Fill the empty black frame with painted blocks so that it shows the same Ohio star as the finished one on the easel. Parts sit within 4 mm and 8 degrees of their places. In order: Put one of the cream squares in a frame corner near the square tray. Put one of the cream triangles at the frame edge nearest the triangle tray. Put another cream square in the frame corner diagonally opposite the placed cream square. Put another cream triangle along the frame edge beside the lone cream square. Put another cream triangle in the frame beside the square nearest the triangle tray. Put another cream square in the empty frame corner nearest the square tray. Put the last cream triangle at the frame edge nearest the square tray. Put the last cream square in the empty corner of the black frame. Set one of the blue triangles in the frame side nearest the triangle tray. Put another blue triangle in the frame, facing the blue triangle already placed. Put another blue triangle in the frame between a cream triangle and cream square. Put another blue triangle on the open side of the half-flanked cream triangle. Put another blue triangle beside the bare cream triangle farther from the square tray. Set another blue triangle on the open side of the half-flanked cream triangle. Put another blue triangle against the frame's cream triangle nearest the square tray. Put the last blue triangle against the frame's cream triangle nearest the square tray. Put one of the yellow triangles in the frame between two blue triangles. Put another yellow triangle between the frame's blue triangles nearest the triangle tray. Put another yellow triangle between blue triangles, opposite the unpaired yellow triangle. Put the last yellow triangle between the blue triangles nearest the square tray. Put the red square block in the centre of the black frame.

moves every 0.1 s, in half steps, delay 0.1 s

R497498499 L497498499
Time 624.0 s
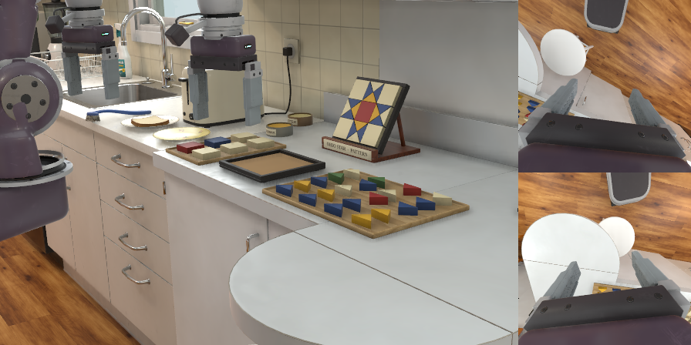C516 R485558530500600500419500558094e437462497 L418556591500600499419500559094e369465558

E497510
E491535
E483564
E478583
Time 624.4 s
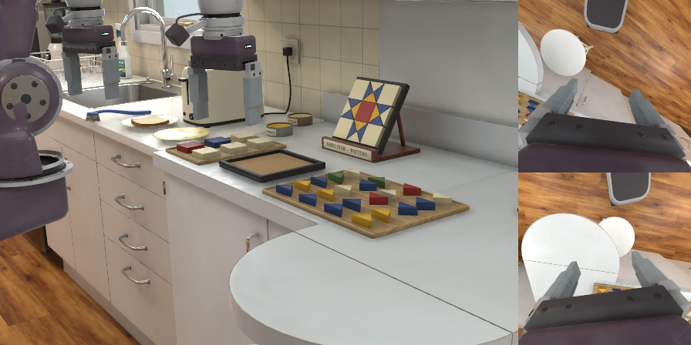C516 R485558530500600500419500558094e437462497 L418556591499600499419500559094e369465558

E478581
E484557
hold
hold
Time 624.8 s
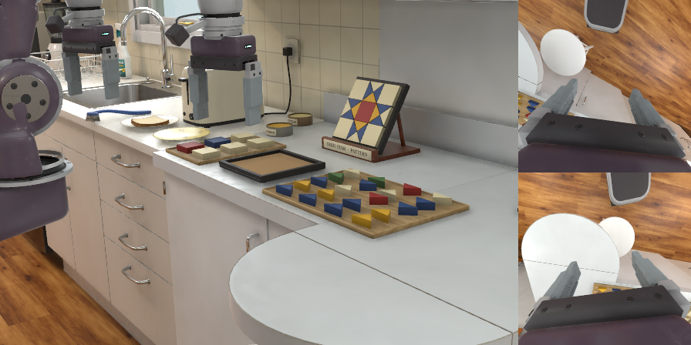C516 R485558530500600500419500558094e437462497 L418556591499600499419500559094e369465558

hold
hold
hold
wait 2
B503504497
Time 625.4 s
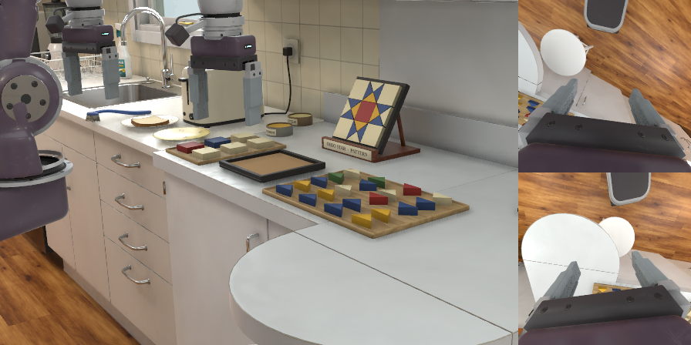C516 R485558530500600500419500558094e437462497 L418556591499600499419500559094e369465558

B508511493
B514520487
B519529481
B525537476
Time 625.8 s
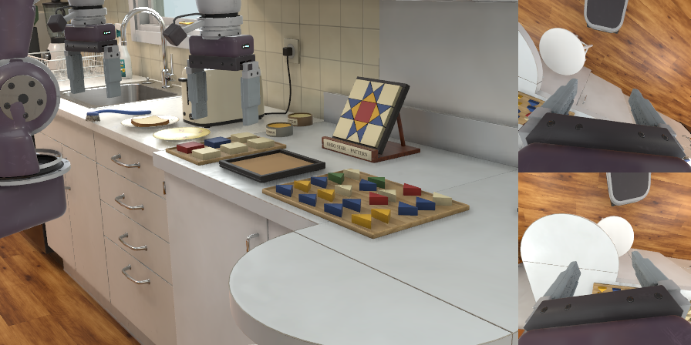C516 R483558533500600501421500561094e434462504 L418556597499600500421500561094e367465567

B530543472
B534548468
B537552465
B540554463
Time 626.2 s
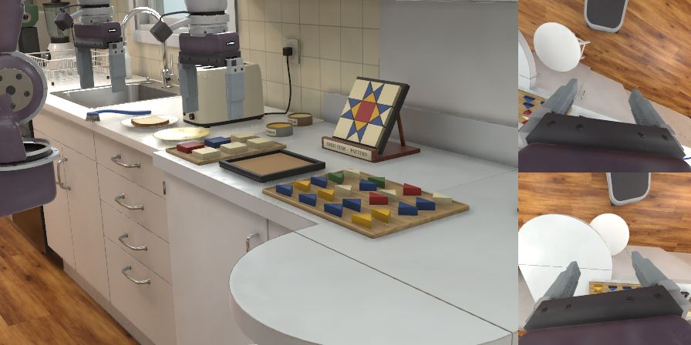C516 R478558547500600500427500568094e426462521 L419556616499600499427500568094e366465590

B541556463
L499500501 B540556463
B539555464
B537552465
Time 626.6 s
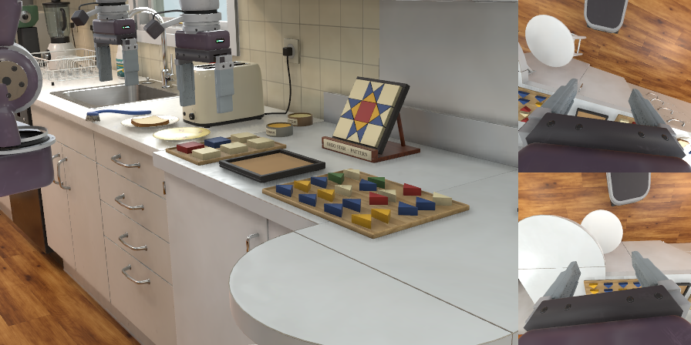C516 R474558563500600500435500576094e420462543 L423556638499600499435500576094e368465618

B534548468
B530542472
B525535476
B520528481
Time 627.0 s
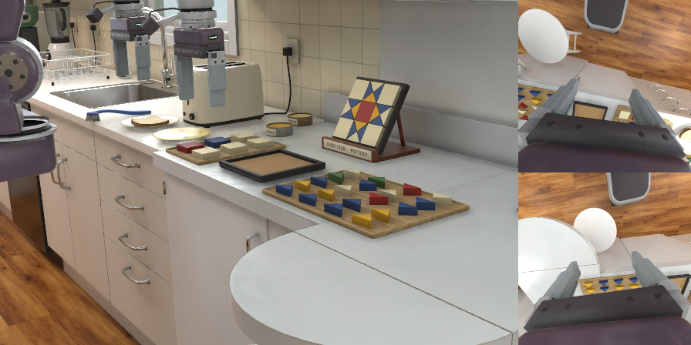C516 R472558576500600500441500581094e416462559 L427556655499600499442500581094e371465639

B514520487
B508511493
B504504497
B508501500
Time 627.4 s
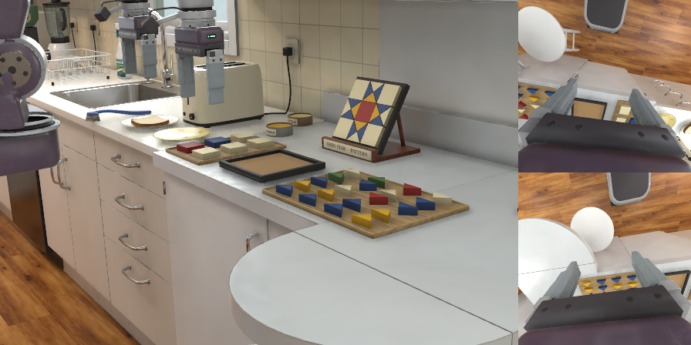C516 R472558580500600500443500582094e415462565 L429556660499600499444500583094e372464645

B518500501
B529500501
B539501500
B547502500
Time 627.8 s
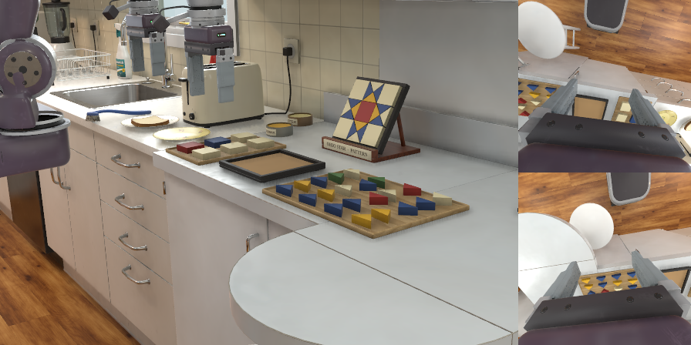C516 R480558585500600501443500582094e425462572 L438556665500600500444500583094e381465652

B554502500
B559502501
B562502501
B564502501
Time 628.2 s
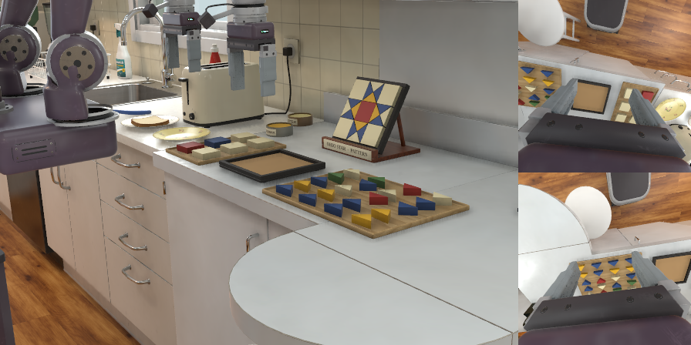C516 R500558600500600500443500582094e445462586 L458556680499600500444500583094e401465666

B564502500
B563502500
B559502501
B554502501
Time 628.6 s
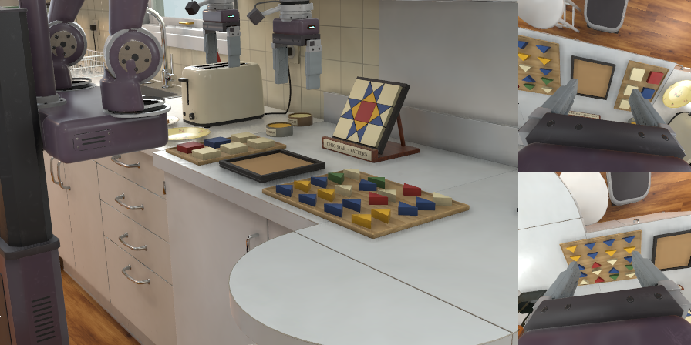C516 R523558617500600500443500582094e466462602 L480556697499600499443500582094e422465682

B547501500
B539501500
B529501501
B519501501
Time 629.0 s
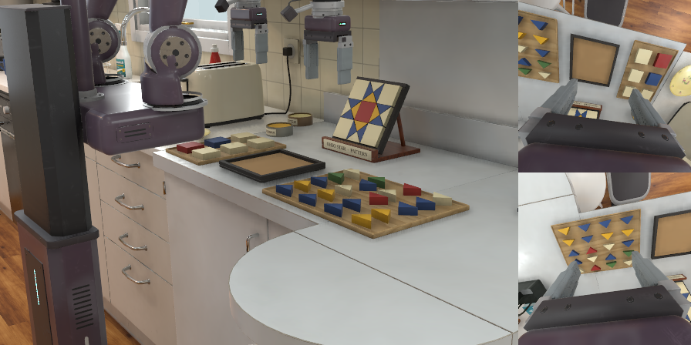C516 R536558627500600500443500582094e479462612 L493556707499600499443500582094e435464692

B509500500
hold
hold
hold
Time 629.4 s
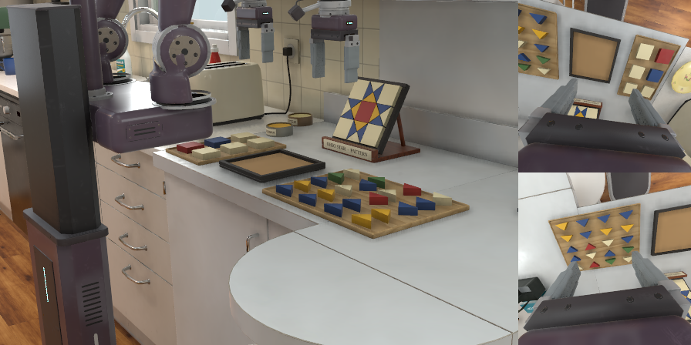C516 R537558627500600500443500582094e481462613 L494556708499600500443500582094e437464693

hold
hold
hold
hold
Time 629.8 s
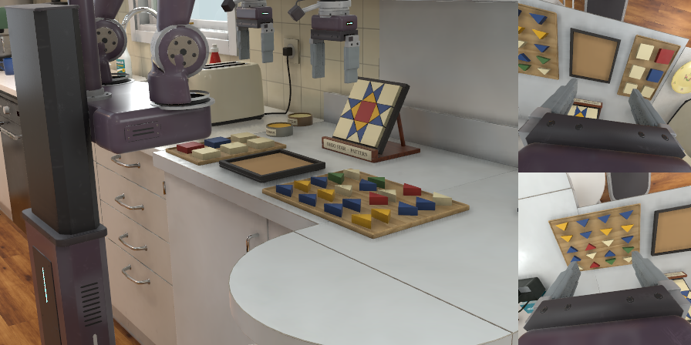C516 R538558628500600500443500582094e482462613 L495556708499600499443500582094e438465694

hold
hold
hold
R503500499500506500460 L495502507500500500476
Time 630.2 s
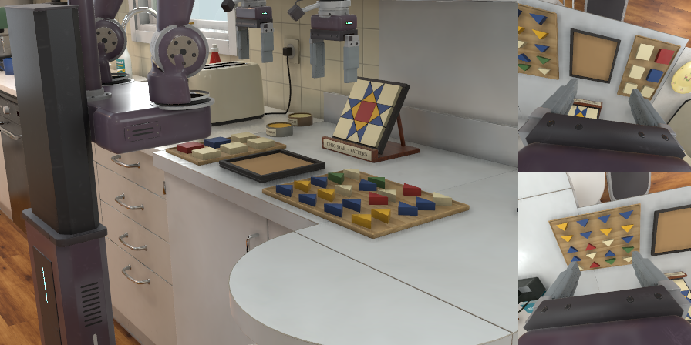C516 R538558628500600500443500582094e482462613 L495556708499600499443500582094e438465694

R508504498500514500460 L492504512
R516514499500526500460 L487514523
R524526497500540500487 L480526532500502500500
R533542494500556500500 L474546545
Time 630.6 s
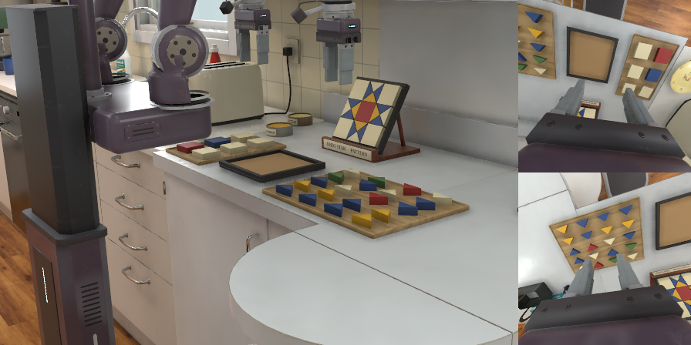C516 R541561627500600500459500591041e486464614 L492559712499600499444500583070e438465696

R542558492498568499500 L470562555501504498500
R546572493498572499500 L469574559
R548580494499574497500 L468582561
R546588493499574497500 L467590559502502501500
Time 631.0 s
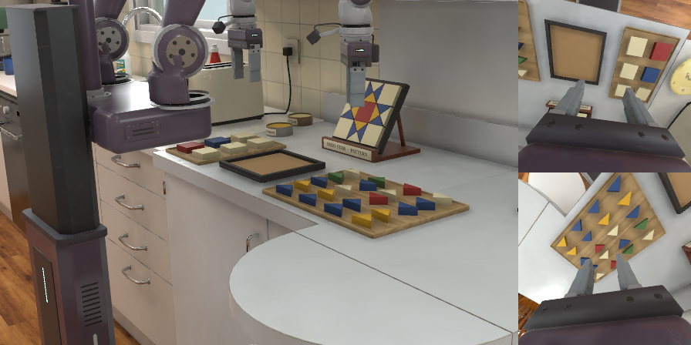C516 R551576626499600500509500600041e501472616 L487575724500600499445501584070e442470703

R546592493499574497500 L467596559503504499500
R546596493499574497500 L467602559501504498500
R544598492499572497500 L467604559
R539588493499562497500 L471592550503502499500
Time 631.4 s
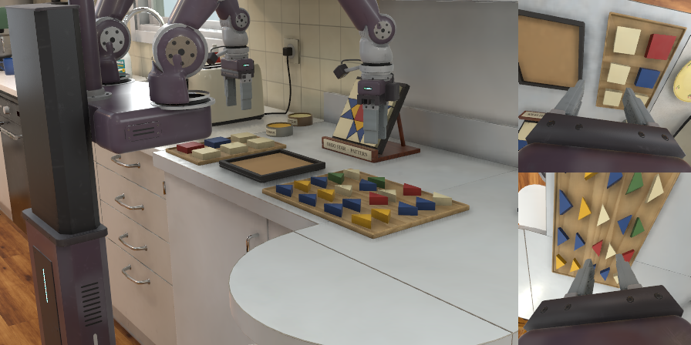C516 R562596624499600500559501581041e517486617 L481596737500600499447501585070e450481716

R531572494499548497500 L476574539503502499500
R519548496501534498500 L485550526
R509528497501520498500 L489530516
R504512498 L493514507
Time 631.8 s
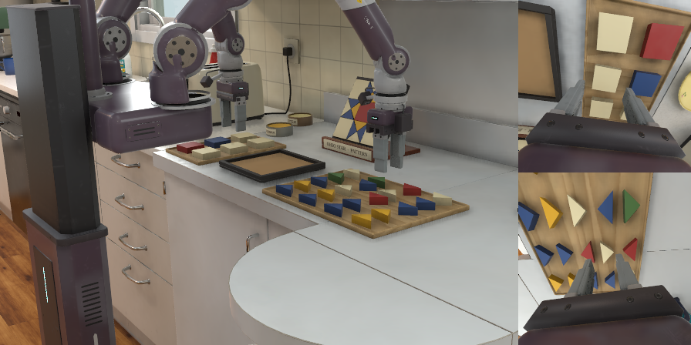C516 R567608624499600500579501562041e524496617 L477608743500600499448500585070e453489724

R498504499499502497500
R497500501 L498500499
R497498501500500500500
hold
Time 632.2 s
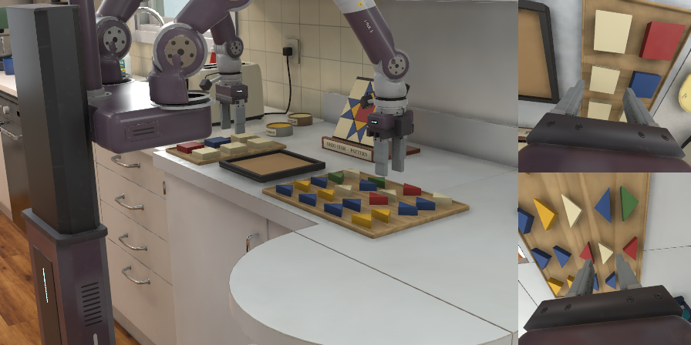C516 R567609624500600500579500561041e524497617 L477609743500600500448500585070e453490724

hold
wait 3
R496496499 L496498499
hold
hold
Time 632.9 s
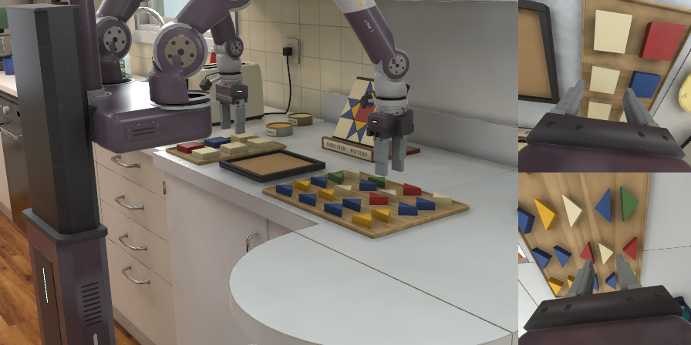C516 R567609624500600500579500561041e524496617 L477609743500600500448500585070e453490724

L497498501
hold
L497500501
L498512499500502500500
L498524499
L498528499
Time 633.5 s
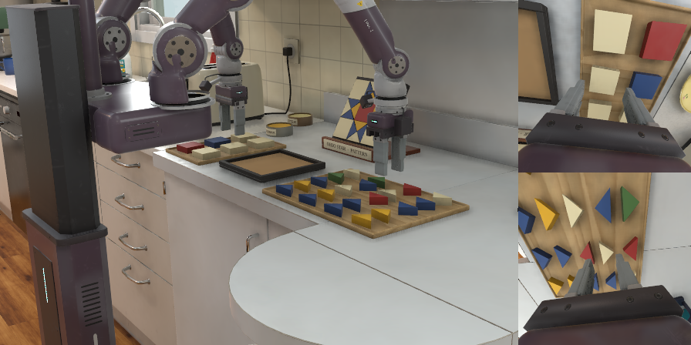C516 R567609624500600500579500561041e524496617 L477611743500600500449500586070e454492725

L500528500
L498532499
L498532499
L497524498
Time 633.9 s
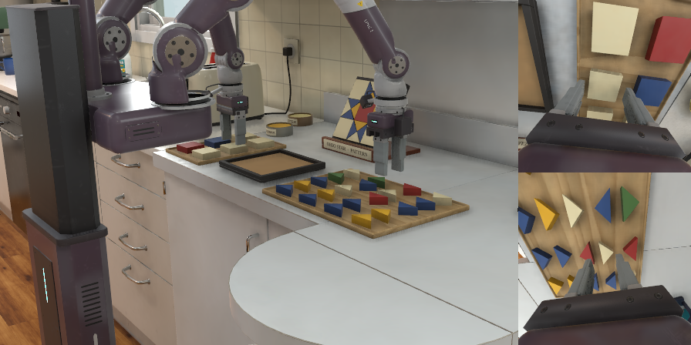C516 R567609624500600500579500561041e524496617 L477618743499600500449500586070e457497727

L498514499
hold
hold
L497498501501500498484
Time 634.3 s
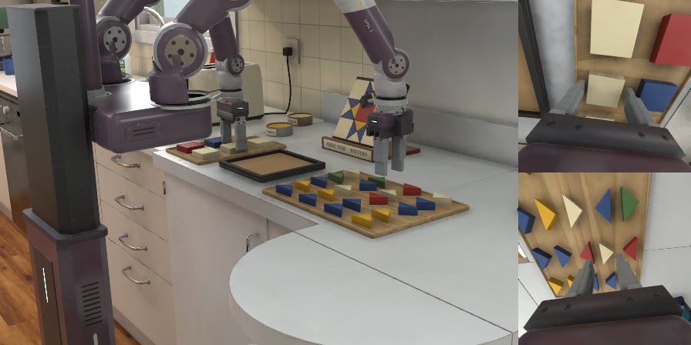C516 R567609624500600500579500561041e524496617 L477620743500600500449500586070e457499727

hold
hold
L498498499
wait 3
L497484501
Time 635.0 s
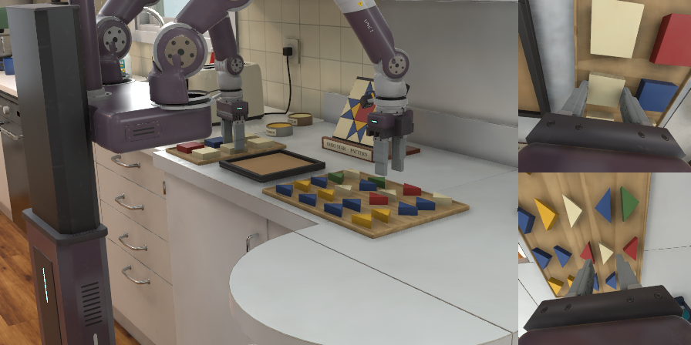C516 R567609624500600500579500561041e524496617 L477620743500600500449500586057e457498727

L498470499
L500458490
L502454479
L503456461
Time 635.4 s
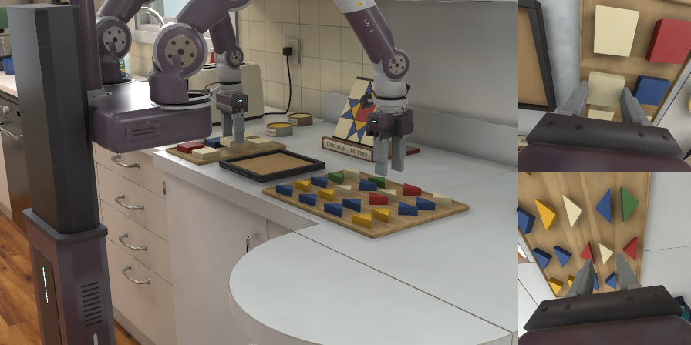C516 R567609624500600500579500561041e524496617 L477612741500600501448500586057e455492724

L505466440497498501500
L510480415
L514492398498496499500
L515498389
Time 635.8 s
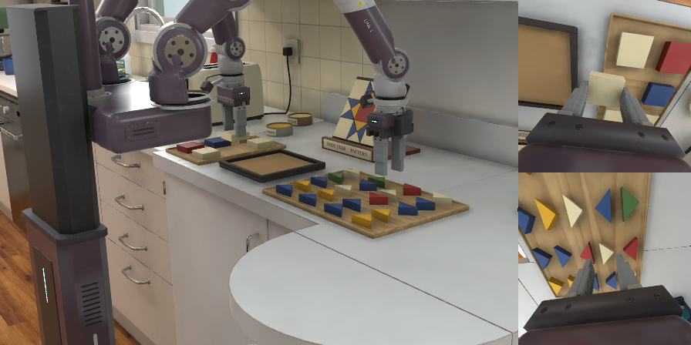C516 R567609624500600500579500561041e524496617 L480608725500600501447500585057e456486712

L512500390498498499500
L510504405498498499500
L506508427
L505514450497498501500
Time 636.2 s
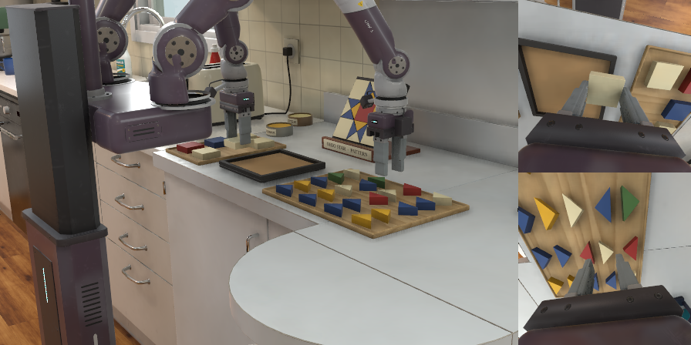C516 R567609623500600500579500561041e524496617 L482609705501600501446499584057e460486699

L501516470
L497514486
L498506496
hold
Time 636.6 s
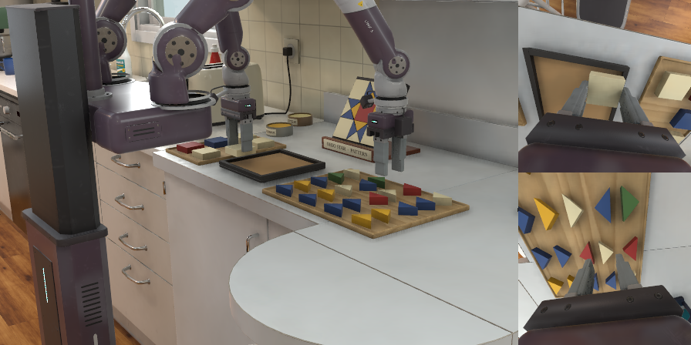C516 R567609624500600500579500561041e524496617 L483612701500600500445500584057e463488697

hold
hold
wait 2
R499512502 L496508502
R501524503 L496516502
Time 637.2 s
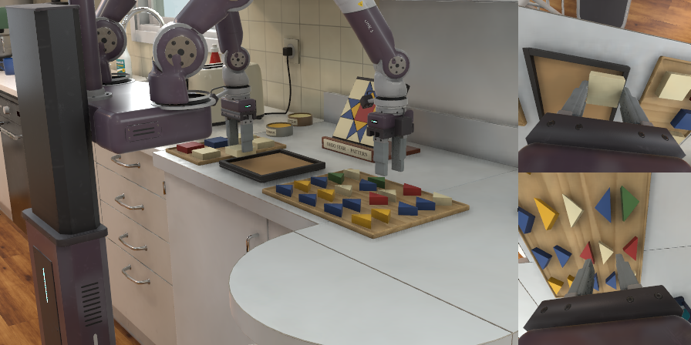C516 R567610624500600500579500561041e525497617 L483612701500600500445500584057e463489697

R502530504 L496522502
R504530505500502500500 L497522501
R501532503 L494522501
R497532501 L492516502
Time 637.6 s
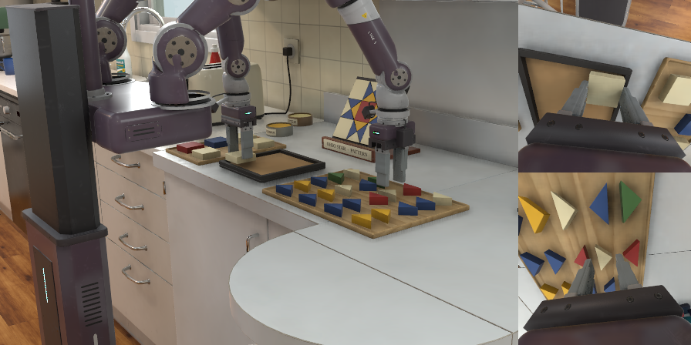C516 R568617624499600500580501560041e527503618 L483617702500600500445500584057e466493698

R497524501 L492508502
R497512501 L494504501
hold
hold
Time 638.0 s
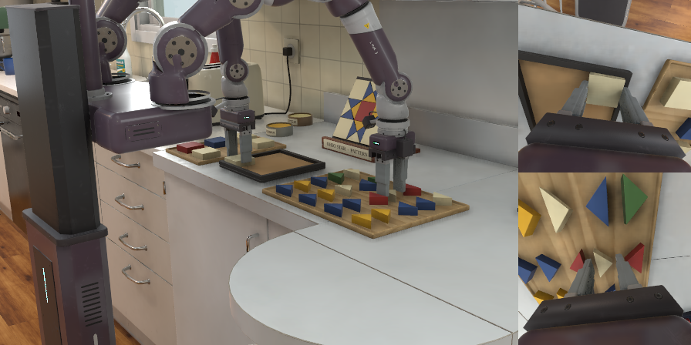C516 R568621624499600500580501560041e529506618 L482619702500600500445500584057e466494699

hold
R497498501500500500483 L497500501500500500510
L497500501498500499508
hold
L497498501
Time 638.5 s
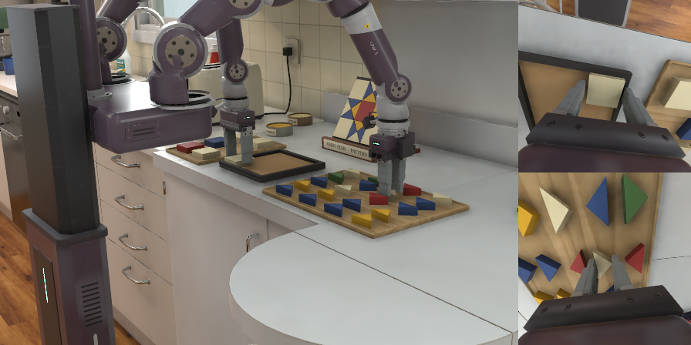C516 R568621624499600500580501560028e529506618 L482619702501600499445501583065e466494699

hold
hold
R497484501 L497488501
R496470502 L497476501500500500505
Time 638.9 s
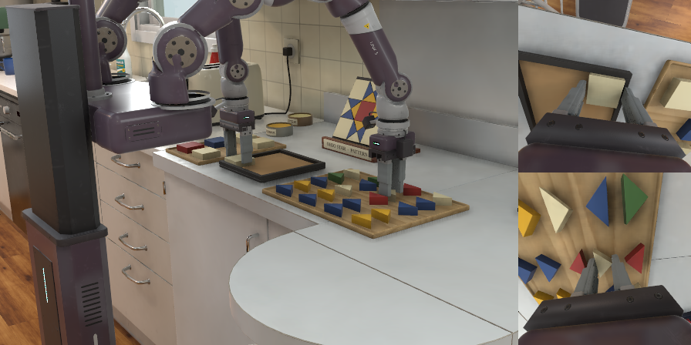C516 R568620624499600500580501560028e528505618 L482618702501600499445501584065e466494699

R490456508501494498500 L493462507
R483452515501488498500 L487454515
R471456528500480500500 L475462529
R459466542499470502500 L463474543500498500500
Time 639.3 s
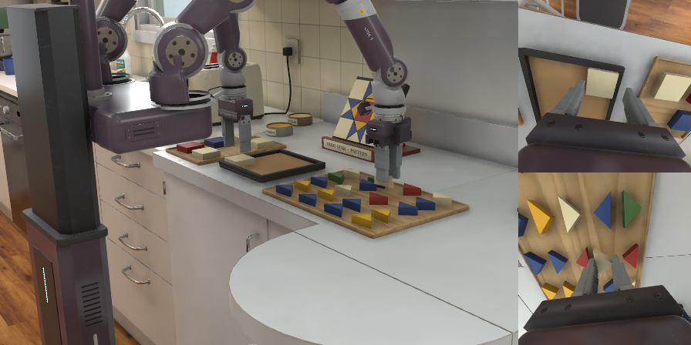C516 R565611627500600500574500567028e524497620 L480610705501600499445501584070e460486700

R445480559500458500500 L449486560
R435492574500448500500 L441496571502498501500
R422496585500440500500 L435500577502498501500
R416498590502434501500 L436500575502496501500
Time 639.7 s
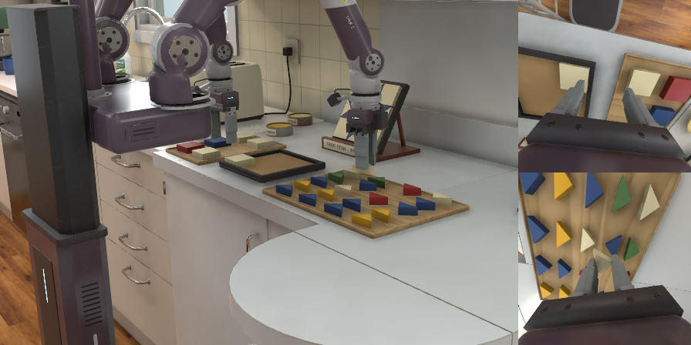C516 R552609642501600499546500589028e517492629 L469608719501600499444501583070e453484711

R412498593502432501500 L443506565
R412498593502432501500 L455514552
R414498594502432501500 L469520535
R415500592502432501500 L481520521
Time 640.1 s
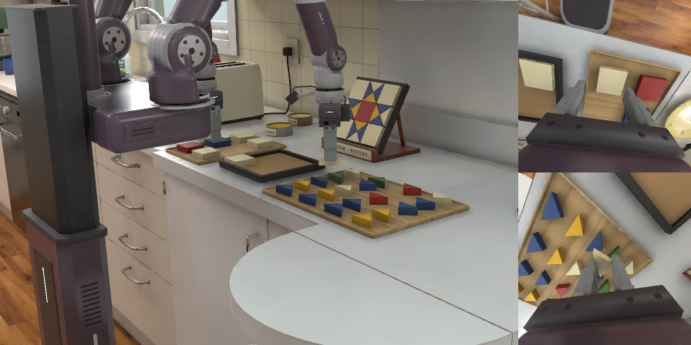C516 R533608662501600500498501600028e507489642 L459611730501600499443501582070e448486721

R420500586502436501500 L490514508
R427500578503442502500 L496506502
R439498565503452502500
R453500550502462501500
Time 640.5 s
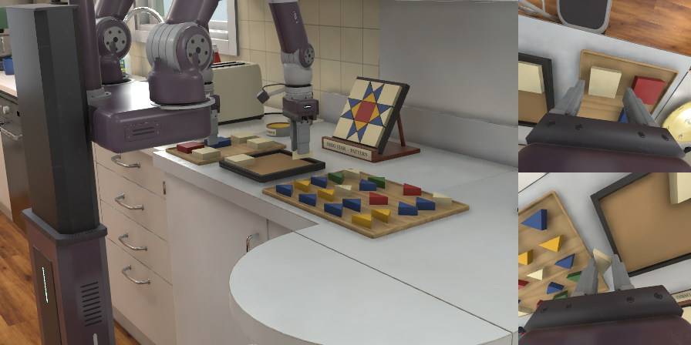C516 R518608678501600500457500590028e497489653 L458613731500600500443501582070e448488722

R467506533502474501500
R481510521502484501500
R492508509
R497504501
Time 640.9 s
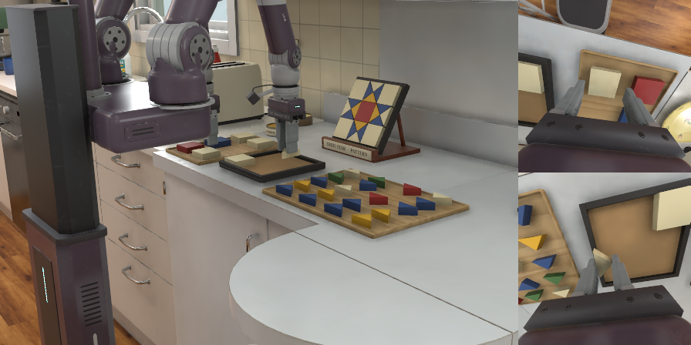C516 R513610684500600501445499583028e494491657 L458613731500600500443500582070e448488722

hold
hold
hold
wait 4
R499500497 L501498496
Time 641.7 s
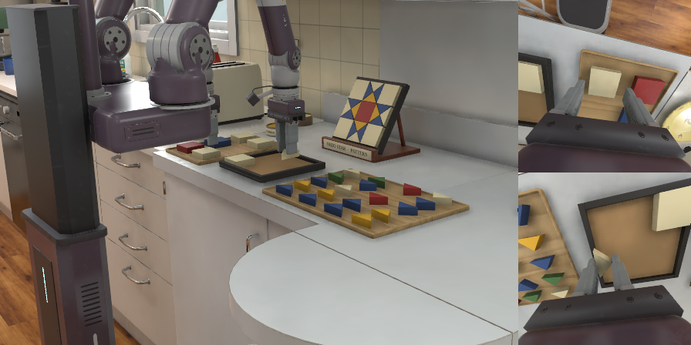C516 R513611684500600501445499584028e494491657 L458613731500600500443500582070e448488722

hold
hold
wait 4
R499506497
R499512497
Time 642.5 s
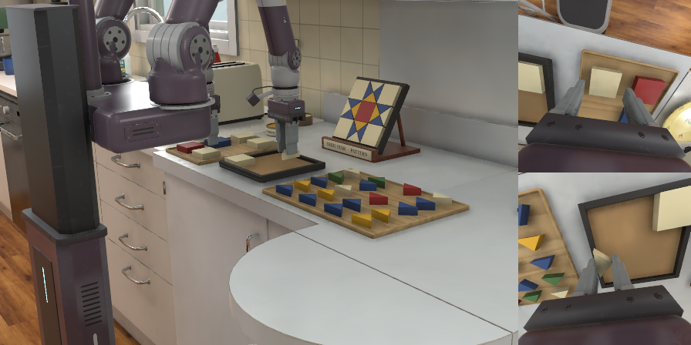C516 R513611684500600501445499584028e495492657 L458613731500600500443501582070e448488722

R498514499
R498514499 L500502500
R498518499501498498500 L498514499
R499522497 L499524497500498500500
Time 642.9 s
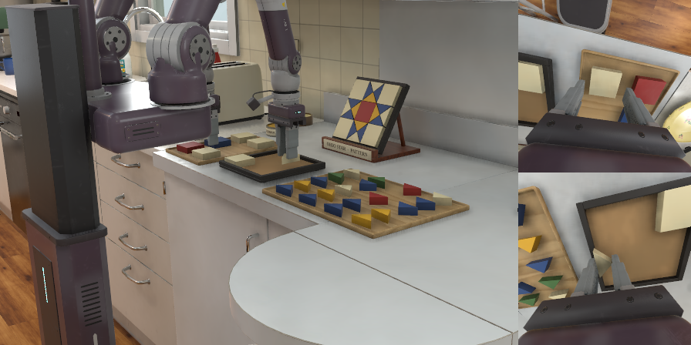C516 R513614684500600501445499584028e496495658 L459614731500600500443500582070e449489723

R499520497500500500500 L499528497
R501516496 L498524499
R501510496 L497516498
R501504496 L499508497
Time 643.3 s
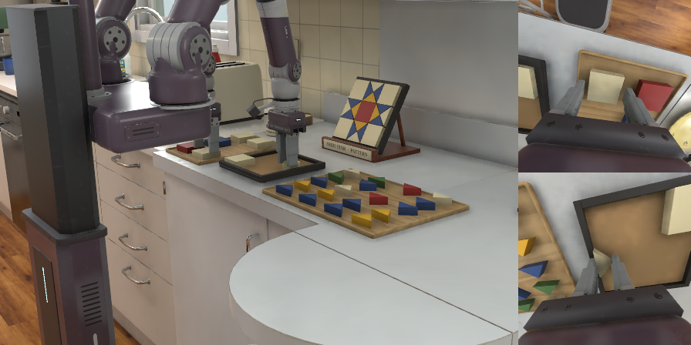C516 R514619683500600501445499583028e497498659 L458619731500600500442500581070e451494724

L499502497
hold
hold
R499498497500500500510 L498498499500500500483
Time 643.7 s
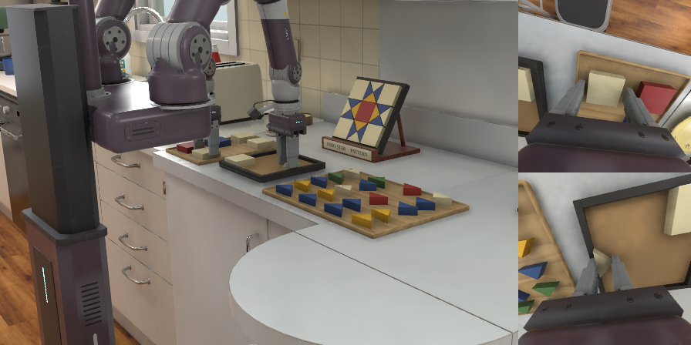C516 R514619683500600501445499583028e497498659 L459620731500600500442500581070e450494724

R499498497500500500508
hold
hold
hold
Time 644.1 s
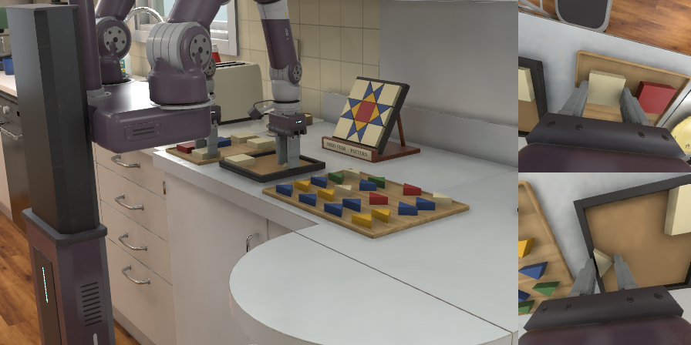C516 R514619683500600501445499583036e497498659 L459620731500600500442500581057e450494724

hold
R498488499 L499486497
R499476497500498500505e496492495 L501470496e498474496
R503462492500494500500 L508458491
R510456482500486500500 L519454486
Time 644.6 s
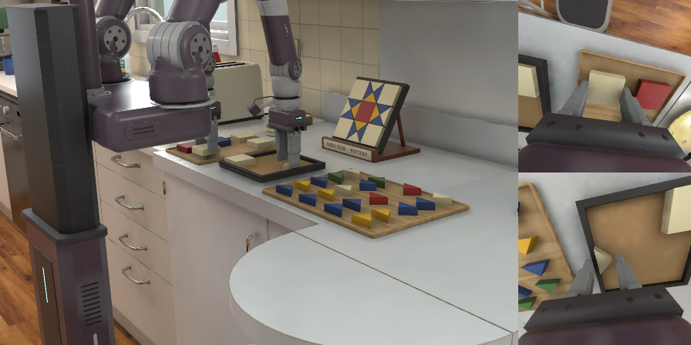C516 R514615683500600501443499582041e496494657 L459615730500600500442501581057e450490723

R517464468500472500500 L537458474
R526476455500460500500 L559466463
R540490438500444500500 L583480450500502500500
R549496425500432500500 L601492441
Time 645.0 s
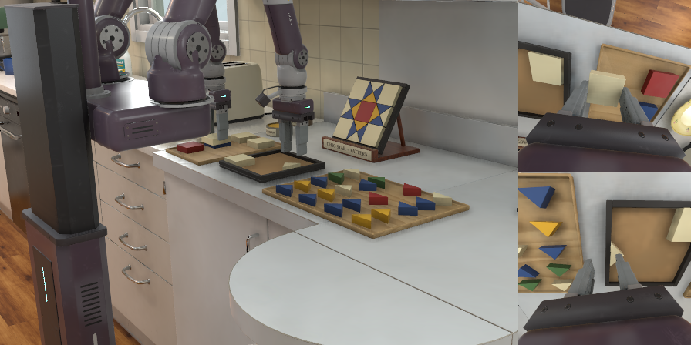C516 R520609674500600501422499563041e499489650 L471608724500600500442500582057e454485713

R551500419498426499500 L608498434499502497500
R549500417498424499500 L608500434
R549498417499422497500 L608500434
R550498420499424497500 L606500434497502498500
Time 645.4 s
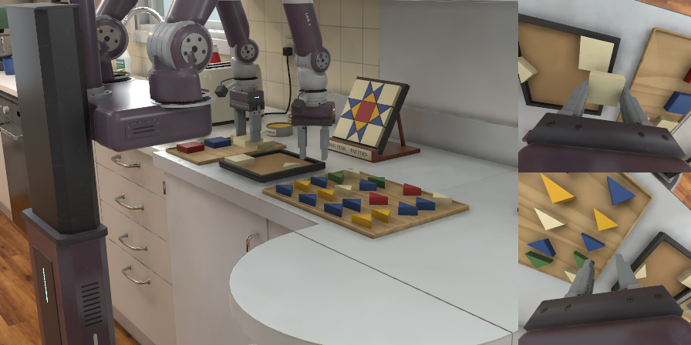C516 R531609657500600502401500512041e507488639 L494608711500600501443499582057e464489702

R550500420498424499500 L606500434
R549500422498426499500 L605500436
R542500432498436499500 L591502446499502497500
R535502446498450499500 L572506459
